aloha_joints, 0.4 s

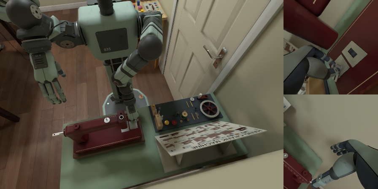R joints 161 38 65 111 78 -24 -21, 438 -186 478, 0 0 -100, 100 0 0, 81, tips 13 -10 103, 18 89 104, 3 90 105, -11 90 102. L joints 110 -13 45 112 63 32 37, 441 15 84, 8 5 -100, -100 -4 -8, 2, tips 13 -30 105, 13 -51 106, 5 -37 55, -8 -35 50. Torso joints 783. Base. Camera 750 -7 849, -52 13 -85, 24 97 0
[1.922, -0.232, 0.786, 1.957, 1.105, 0.550, 0.644, 0.02, 0.013, -0.030, 0.105, 0.013, -0.051, 0.106, 0.005, -0.037, 0.055, -0.008, -0.035, 0.050, 2.814, 0.663, 1.129, 1.934, 1.356, -0.411, -0.360, 1.00, 0.013, -0.010, 0.103, 0.018, 0.089, 0.104, 0.003, 0.090, 0.105, -0.011, 0.090, 0.102, 0.783, 0.000, 0.000, 0.000]

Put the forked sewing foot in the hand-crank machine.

[1.894, -0.257, 0.822, 1.926, 1.206, 0.490, 0.757, 0.01, 0.014, -0.036, 0.103, 0.014, -0.045, 0.104, 0.005, -0.037, 0.056, -0.008, -0.035, 0.050, 2.814, 0.664, 1.129, 1.936, 1.355, -0.410, -0.359, 1.00, 0.013, -0.010, 0.103, 0.018, 0.089, 0.104, 0.003, 0.090, 0.105, -0.011, 0.090, 0.102, 0.783, 0.000, 0.000, 0.000]
